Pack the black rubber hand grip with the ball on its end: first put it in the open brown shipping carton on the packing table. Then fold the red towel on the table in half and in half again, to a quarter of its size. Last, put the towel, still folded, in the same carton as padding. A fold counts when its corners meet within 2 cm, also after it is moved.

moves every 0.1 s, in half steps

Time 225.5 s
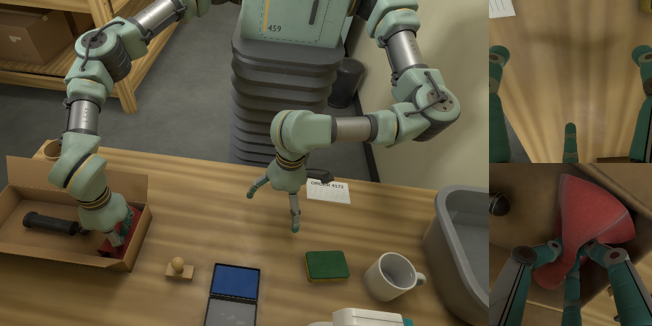C549 R434658327501600500599499490007t500488648i507508647m491509647e427581396 L533648350505600499532498405142t500582646i571459647m429459647e598585367

R492506508
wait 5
R502498502
R501498504
hold
hold
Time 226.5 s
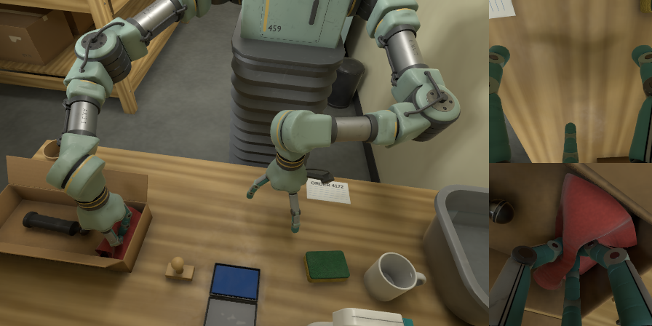C549 R432659328501600500599499490007t500488648i507508647m491509647e426582397 L533648350505600499532498405142t500582646i571459647m429459647e598585367

hold
R502504502
R502510502
R502514502
R502516502
R503514503
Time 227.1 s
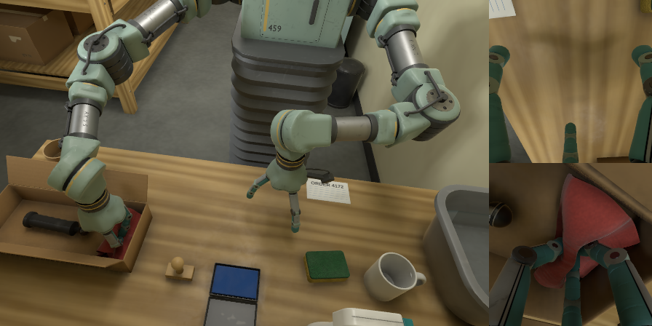C549 R432661328501600500599499490007t500488648i507508647m491509647e427583397 L533648350505600499532497405142t500582646i571459647m429459647e598585367

R503512503
hold
hold
hold
Rt500490497
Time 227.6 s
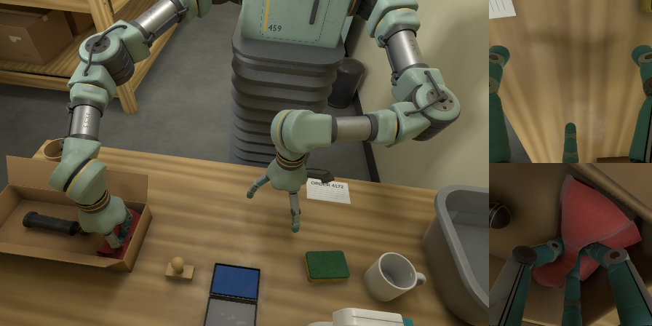C549 R432662328501600499599499490007t500488648i507508647m492509647e428584397 L533648351505600499532497405142t500582646i571459647m429459647e598585367

Rt500489498
Rt500486499
Rt500480501m499498500
R501504504500500500500t500479501
Rt500480500
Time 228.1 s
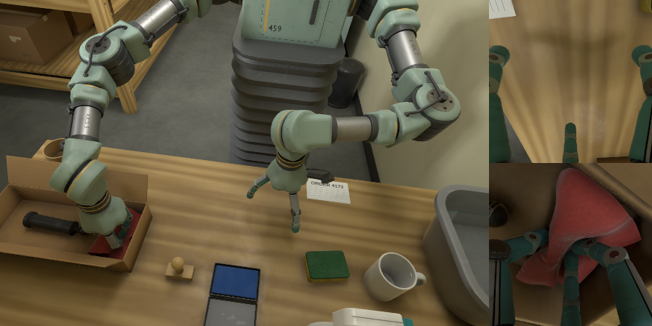C549 R432662328502600499599498490023t500460647i508506646m492506646e428584397 L533648350505600499532498405142t500582646i571459647m429459647e598585367

hold
hold
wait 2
R501496504
R501488506
R501478504
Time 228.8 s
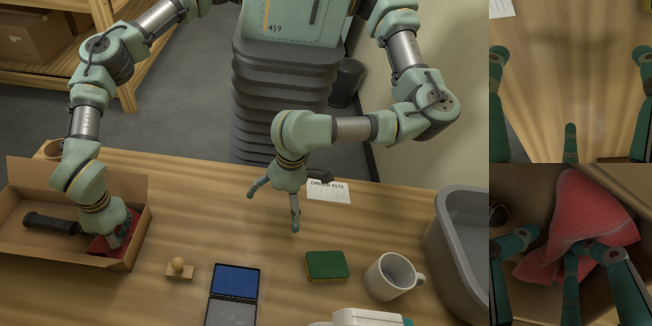C549 R432662328502600500599498490029t500451647i508505646m492505646e428584397 L533648350505600499532498405142t500582646i571459647m429459647e598585367

R501466504
R506458499502494502500
R509454496501488506500
R512458492500484508500
R512468492500484508500
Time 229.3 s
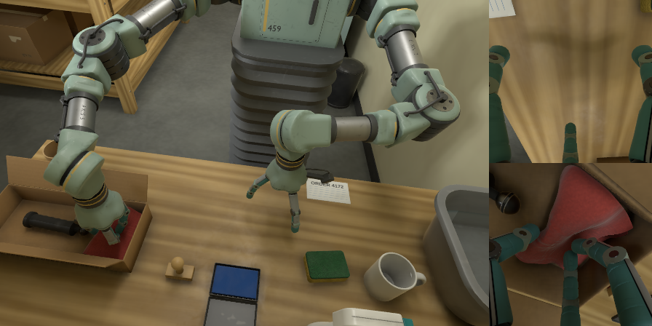C549 R433655327499600500600501495029t500451647i509505647m492505646e427579396 L533648350505600499532497405142t500582646i571459647m429459647e598585367

R510480494501488506500
hold
hold
hold
Rt500511500
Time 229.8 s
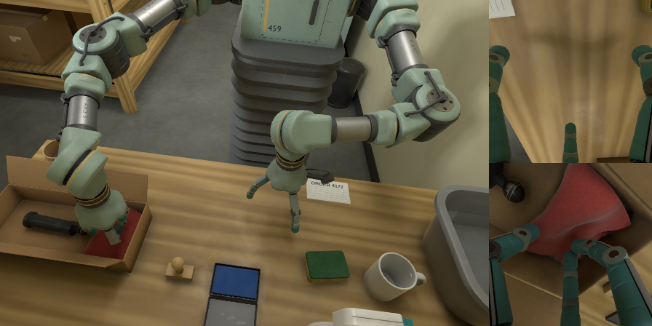C549 R433653326497600500600503500029t500451647i509505647m492505646e428578395 L533648350505600499532498405142t500582646i571459647m429459647e598585367

Rt500516502
Rt500513504
Rt500513503
Rt500517500
Rt500521497
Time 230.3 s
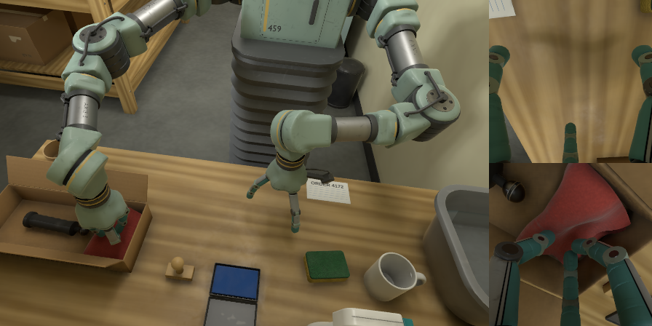C549 R433653326497600500600503500015t500473650i509505647m492505646e428578395 L533648350505600499532498405142t500582646i571459647m429459647e598585367

Rt500517496
hold
Rt500504499
hold
hold
R503504503500498500500
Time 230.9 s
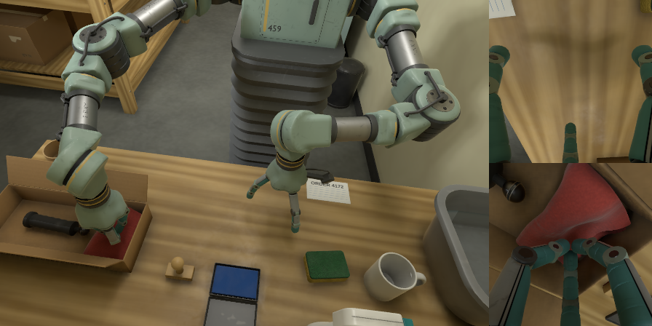C549 R433653326497600500600503500003t500490647i509505647m492505646e428578395 L533648350505600499532498405142t500582646i571459647m429459647e598585367

R506514501500496502500
R508526502
R506532501
R503532503
R501528504500500500500
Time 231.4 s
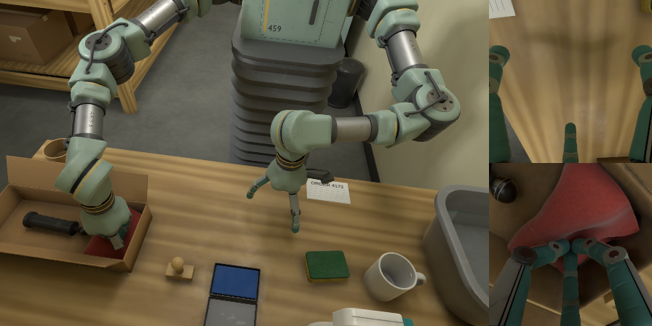C549 R434659326496600500600504502003t500490647i509505647m492505646e430581394 L533648350505600499532498405142t500582646i571459647m429459647e598585367

R503522505
R503518505
R503512503
R502508502
hold
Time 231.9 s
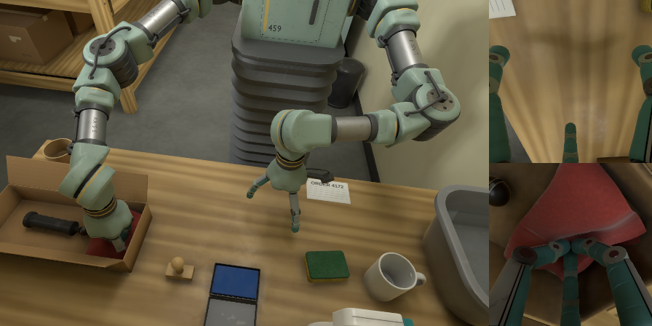C549 R434662326496600500600504502003t500491646i509505646m492505646e431583394 L533648351505600499532497405142t500582646i571459647m429459647e598585367

hold
hold
Rt500488500
Rt500488499
Rt500486500
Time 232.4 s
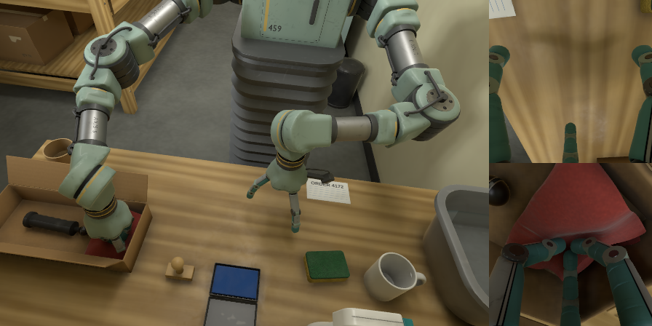C549 R434662325496600500600504502007t500483645i509504646m492504646e432583394 L533648350505600499532498405142t500582646i571459647m429459647e598585367

Rt500482502
Rt500483502
hold
hold
hold
R499502506
Rt500492502
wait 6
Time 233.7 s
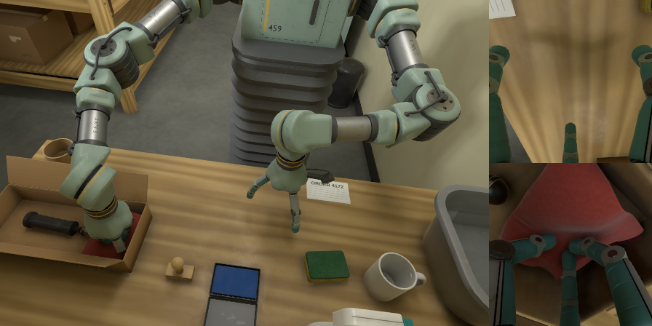C549 R434662325496600500600504502013t500472645i508502645m492503645e432583394 L533648350505600499532498405142t500582646i571459647m429459647e598585367

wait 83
R501502506501500504500
R501502504501500506500
R501502504502500509500
R501502504502500511500
hold
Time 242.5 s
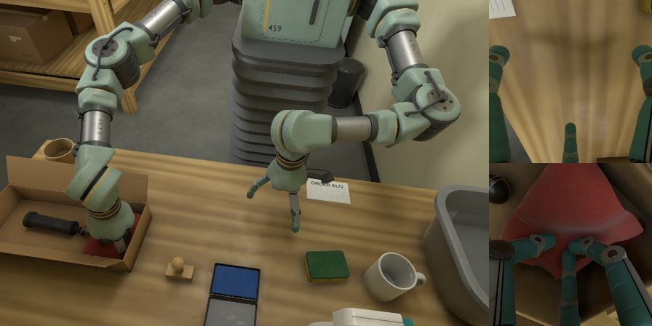C549 R434662325491600501600509502014t500471645i508502645m492502645e432583393 L533648350505600499532498405142t500582646i571459647m429459647e598585367

hold
hold
hold
Rt500473501
Rt500468502
Rt500469501
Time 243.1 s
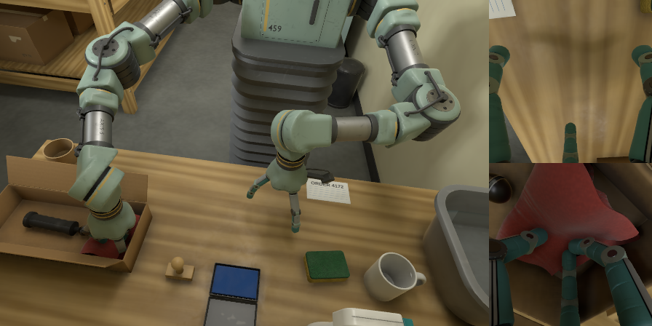C549 R434662325490599501599510502024t500455646i507502645m492503645e433583393 L533648350505600499532498405142t500582646i571459647m429459647e598585367

hold
hold
hold
hold
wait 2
R501492504
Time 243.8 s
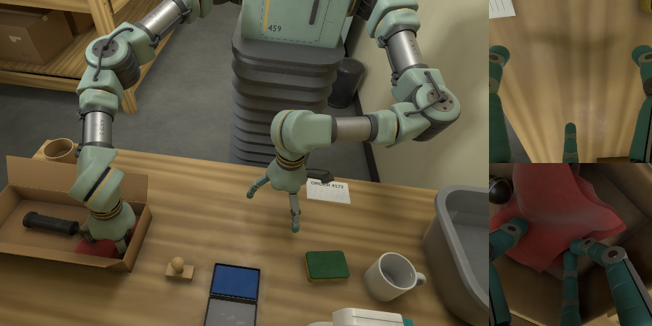C549 R434663325490599501599510502037t500438646i507503646m492505646e433583393 L533648350505600499532498405142t500582646i571459647m429459647e598585367

R501484504
R499472504500504498500
R497462503498510498500
R496460501497518495500
R494466501497522493500
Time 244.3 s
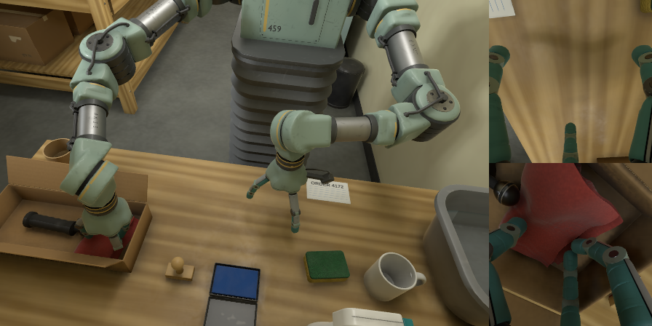C549 R433658325492600501600508496039t500437646i509505647m492505646e431581393 L533648350505600499532498405142t500582646i571459647m429459647e598585367

R494476501497518495500
hold
hold
R503496503
hold
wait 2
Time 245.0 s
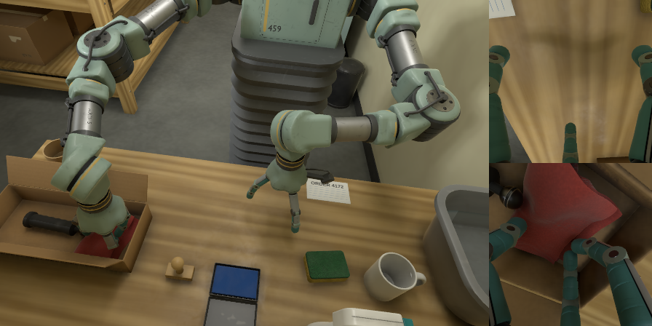C549 R433656325493600500599507490039t500437646i509505647m492505646e430579394 L533648350505600499532498405142t500582646i571459647m429459647e598585367

Rt500515500
Rt500527501
Rt500517504
Rt500514504
Rt500515502
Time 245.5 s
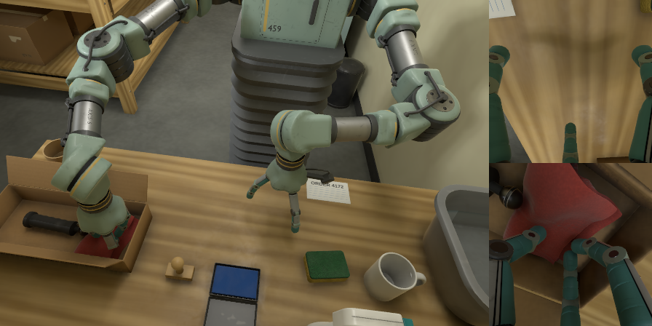C549 R433656325493600500599507490024t500459650i509505647m492505646e430580394 L533648350505600499532498405142t500582646i571459647m429459647e598585367

Rt500520499
Rt500521497
Rt500519496
hold
hold
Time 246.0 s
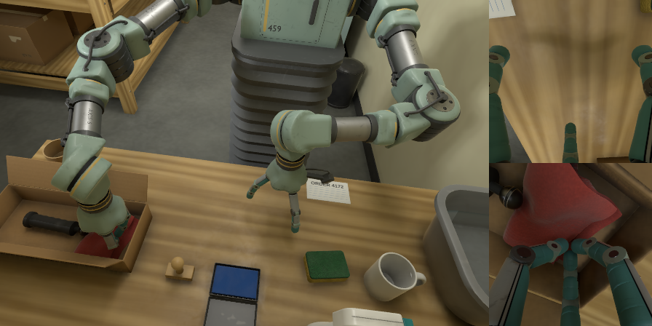C549 R433656325493600500599507490004t500489647i509505647m492505646e430580394 L533648350505600499532498405142t500582646i571459647m429459647e598585367

Rt500502500
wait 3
R495500505500508498500
R486506507499516496500
R482516508499520494500
R482522508497520493500
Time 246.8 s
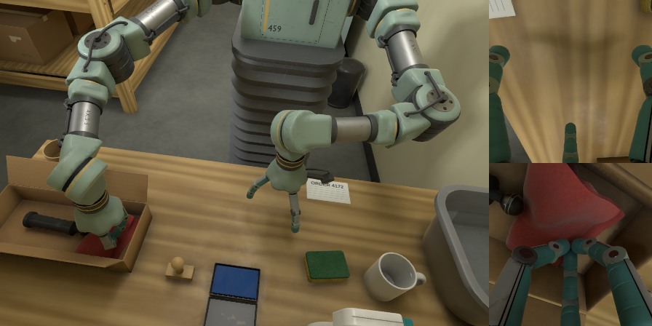C549 R431657325495600501598505483003t500490647i509505647m492505646e430581394 L533648350505600499532498405142t500582646i571459647m429459647e598585367

R489524506
R497524503
R501520504
R503516503
hold
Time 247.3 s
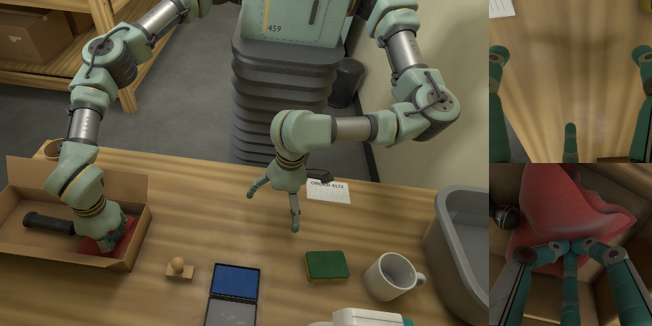C549 R429662326497600500597502478003t500490647i508505646m492505646e431584394 L533648350505600499532497405142t500582646i571459647m429459647e598585367

R503506505
R505506503500498500500
R509506504500496500500
R513506505502494500500
R515504505502492500500
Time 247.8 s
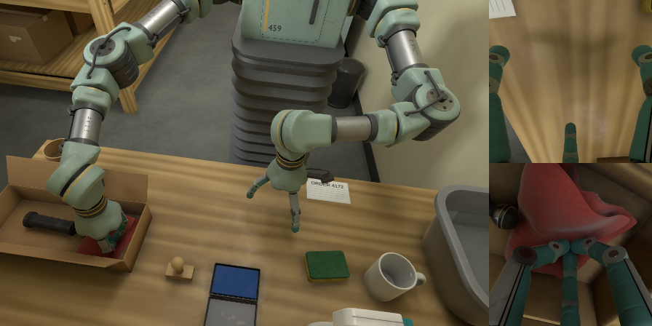C549 R429662326497600500598503479003t500490647i508504646m492504646e431584394 L533648350505600499532497405142t500582646i571459647m429459647e598585367

R519504506502492500500
R521504507500492500500
R521504509500492500500
R517504508500492498500
R513504507
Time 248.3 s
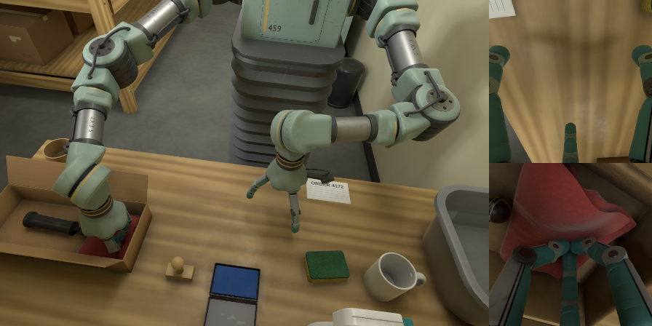C549 R432662326497600500599503485002t500490647i508504646m492504646e431584394 L533648350505600499532498405142t500582646i571459647m429459647e598585367

hold
hold
hold
R507498506
R507488506
R507476506500506500500
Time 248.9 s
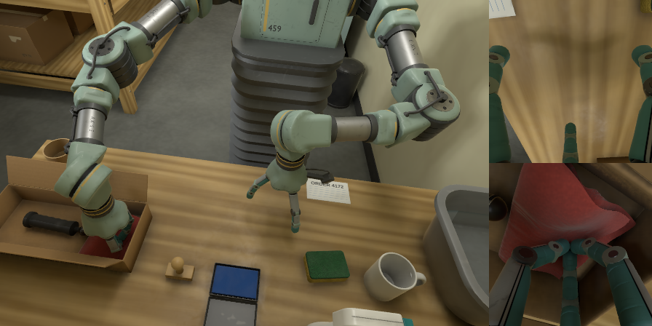C549 R433662326498600500599502486003t500490647i508504646m492504646e431584394 L533648350505600499532498405142t500582646i571459647m429459647e598585367

R507466506500512498500
R509462504498520498500
R511466505499522496500
R509478504499518496500
hold
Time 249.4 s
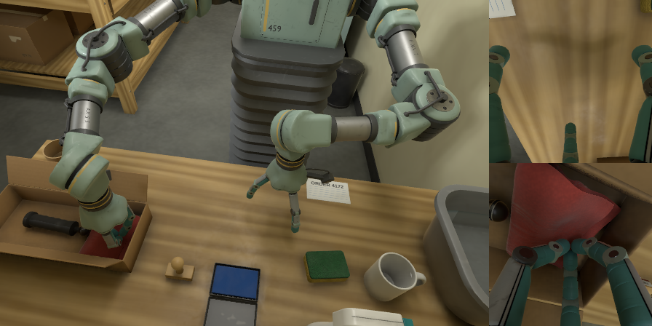C549 R435656326500600500597500474003t500490647i509505647m492505646e428581395 L533648350505600499532497405142t500582646i571459647m429459647e598585367

R503494503
R503496503500502500500
hold
hold
hold
Rt500488498
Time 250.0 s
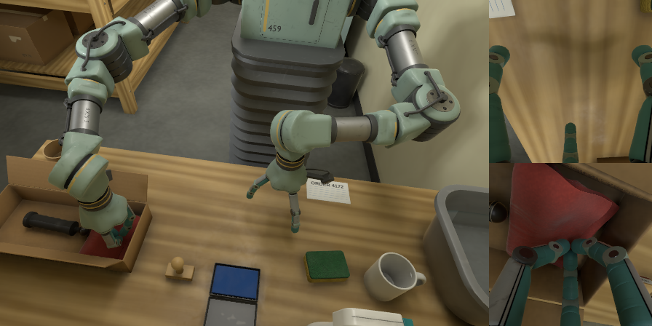C549 R435656326500600500596500472003t500490647i509505647m492505646e428581395 L533648350505600499532498405142t500582646i571459647m429459647e598585367

R501496504
Rt500486499
Rt500480501
Rt500478501
R503496503t500482501
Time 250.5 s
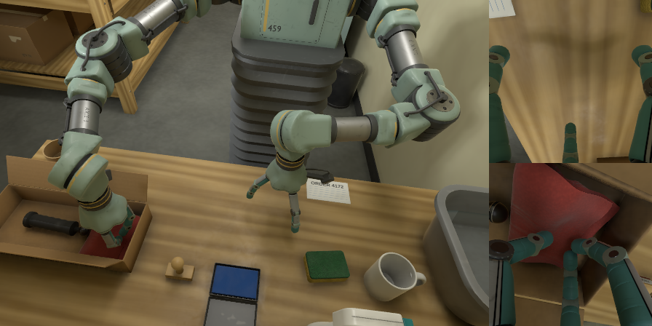C549 R435656326500600500596500472021t500464646i509505647m492505646e428581395 L533648350505600499532498405142t500582646i571459647m429459647e598585367

hold
hold
Rt500499500
hold
hold
Rt500504500
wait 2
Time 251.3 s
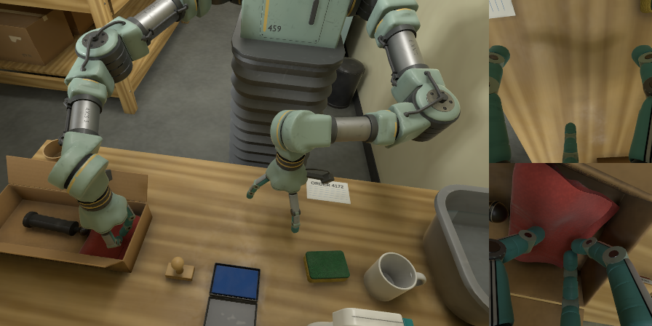C549 R435656326500600500596500472025t500458647i509505647m492505646e428581395 L533648350505600499532498405142t500582646i571459647m429459647e598585367

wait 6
R505504503
R510514502
R510522502
R507524504
R503522503
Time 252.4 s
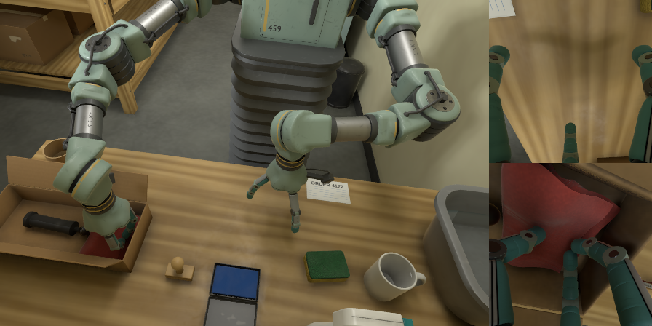C549 R436659326500600500596500472024t500459647i509505647m492505646e429583395 L533648350505600499532498405142t500582646i571459647m429459647e598585367

R503518505
R503516503
R503512503
hold
hold
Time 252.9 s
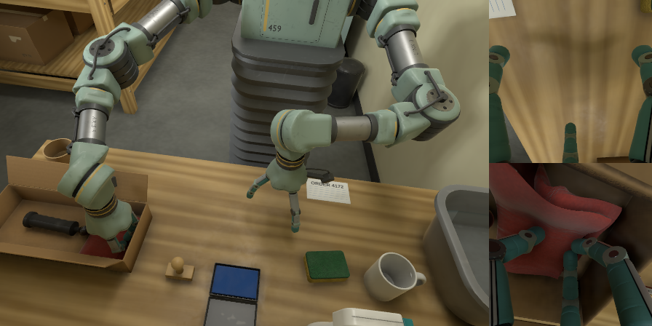C549 R436662326500600500596500472025t500458647i509505647m492505646e431584394 L533648351505600499532497405142t500582646i571459647m429459647e598585367

hold
Rt500509500
Rt500512504
R503504505t500512503
R505506505t500515502
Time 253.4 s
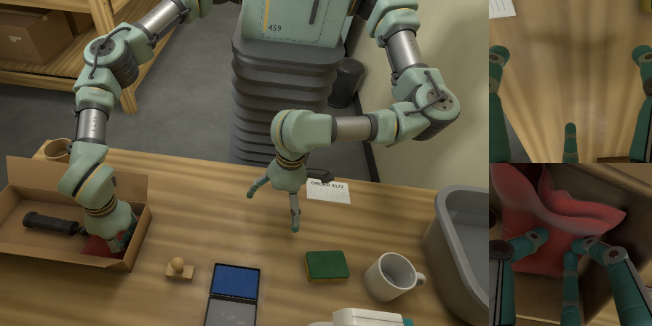C549 R435662326499600500596501472021t500463650i509505647m492505646e431584394 L533648351505600499532497405142t500582646i571459647m429459647e598585367

Rt500520498
Rt500522497
Rt500522495
Rt500519495
hold
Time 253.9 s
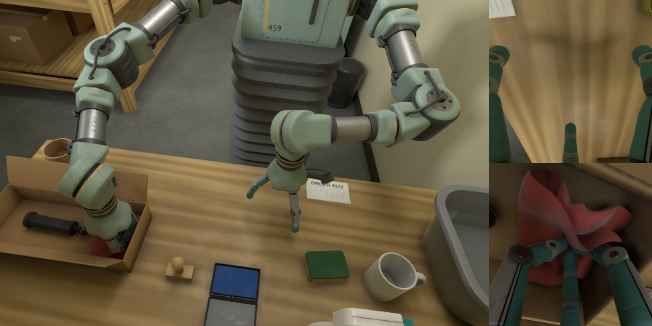C549 R435662326499600500596501472004t500489647i508505646m492505646e431584394 L533648350505600499532498405142t500582646i571459647m429459647e598585367

R505506505499500496500
hold
hold
hold
Rt500488498
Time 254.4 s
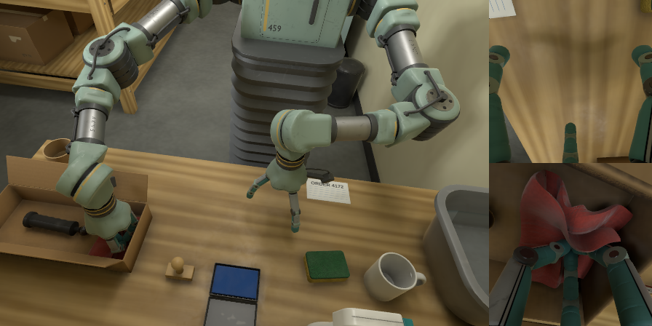C549 R435662326501600499596499472003t500491646i508505646m492505646e431584395 L533648351505600499532497405142t500582646i571459647m429459647e598585367

Rt500488499
Rt500485500
R503504505t500480502
Rt500479502
Rt500480502
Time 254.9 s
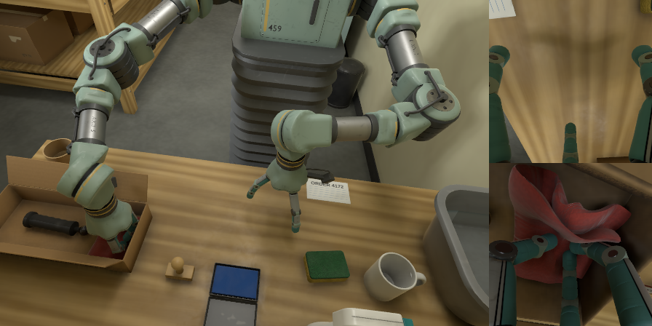C549 R436662326501600499596499472015t500471645i508503646m492503646e431585395 L533648350505600499532497405142t500582646i571459647m429459647e598585367

hold
hold
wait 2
R496504507
R494504507
R490504508
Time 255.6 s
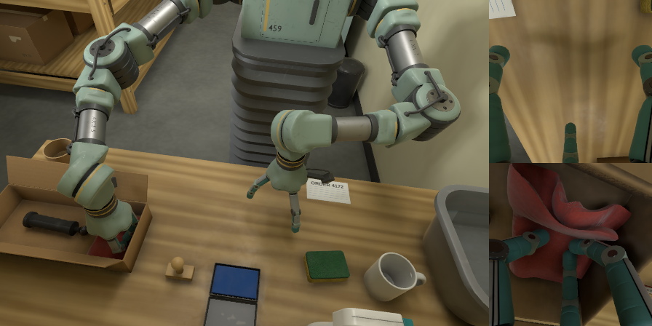C549 R436662326501600499596499473019t500464646i508502645m492504646e431585395 L533648350505600499532498405142t500582646i571459647m429459647e598585367

R488504510
R483504511
R483504511
R484504509
R486504509
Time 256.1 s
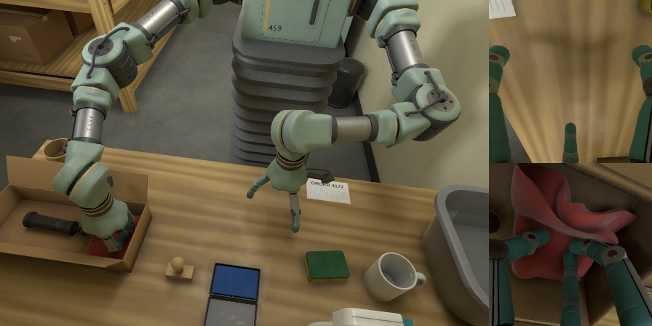C549 R433662326501600499596499472019t500463646i508502645m493505646e430584395 L533648350505600499532498405142t500582646i571459647m429459647e598585367

hold
hold
R496496507
R497488505
R499478504
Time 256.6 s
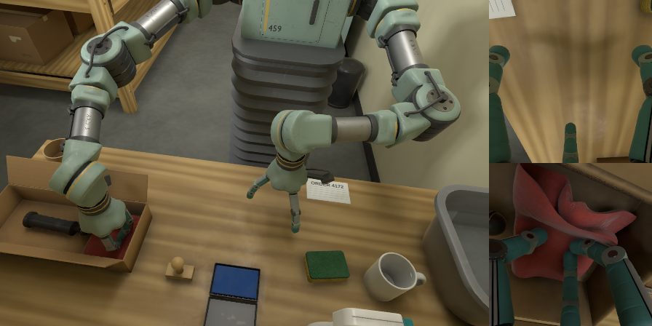C549 R432662327501600500596499472023t500460646i508504646m492505646e429584396 L533648350505600499532498405142t500582646i571459647m429459647e598585367

R502468498
R508462493
R512462490
hold
R509484498
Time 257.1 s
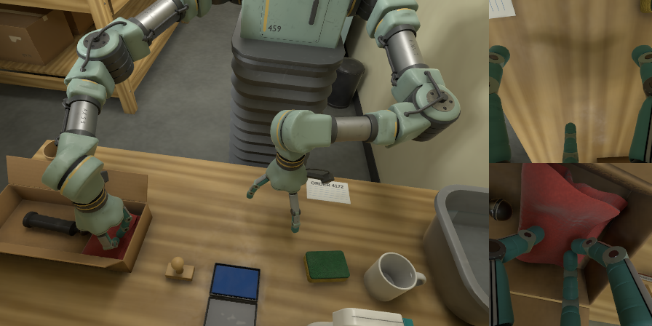C549 R433656325501600500596499472025t500457647i509505647m492505646e429581395 L533648350505600499532497405142t500582646i571459647m429459647e598585367

hold
hold
hold
R507502504500496502500
R512510503501492504500
R516520501501490506500
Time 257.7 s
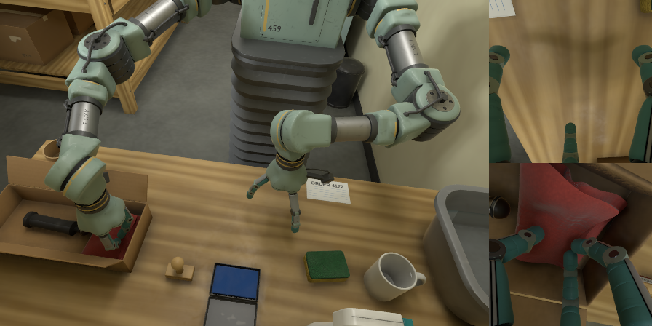C549 R434657325500600500597500475025t500457647i509505647m492505646e430581394 L533648350505600499532497405142t500582646i571459647m429459647e598585367

R514526501501492506500
R510526502
R505524503
R503518505
R503514505
